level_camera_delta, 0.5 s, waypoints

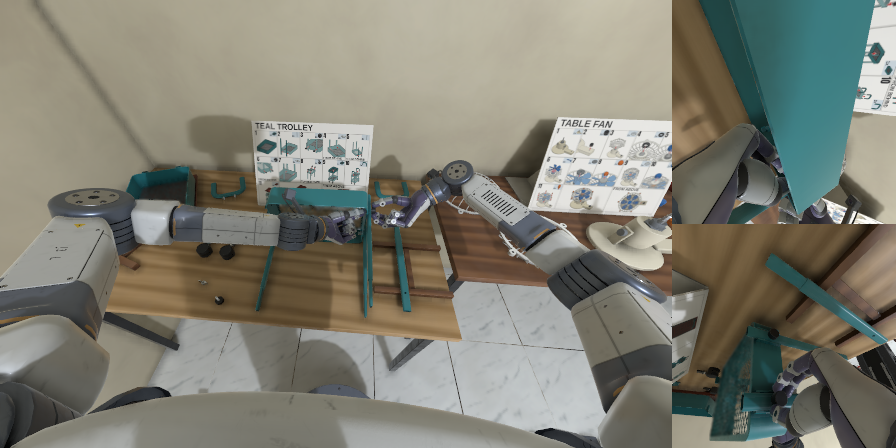R 114 458 447, -100 0 7, -2 94 -35, 14, tips 15 31 125, 24 59 126, 7 61 125, -10 43 56, -22 42 51. L 69 463 435, 91 -8 40, 6 -94 -32, 0, tips 17 -38 125, 17 -52 126, 6 -44 66, -10 -42 58, -22 -41 53. Base. Head 5 49. Camera 618, 0 76 65, 100 0 0

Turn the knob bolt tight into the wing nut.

R500500500439500505486t503509498i498495498m500495498r500499501l500500500 L500499500489501502500t500493498i501507497m500500500r500500500l500500500 B500501500 E500500
